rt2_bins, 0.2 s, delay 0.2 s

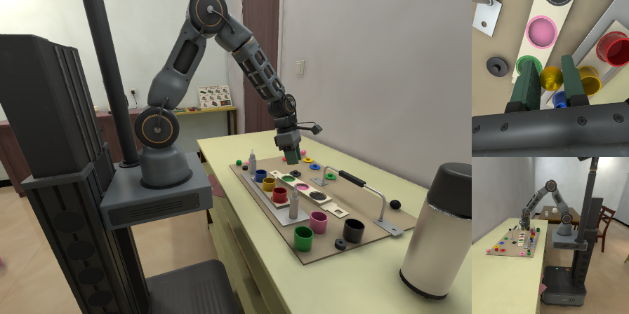R 488 -42 891, 19 -21 -96, -74 -67 0, 28. Base. Camera 90 -632 1181, 28 89 -37, 95 -31 -4

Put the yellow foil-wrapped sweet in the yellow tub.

0 110 131 109 128 129 128 184 128 128 128
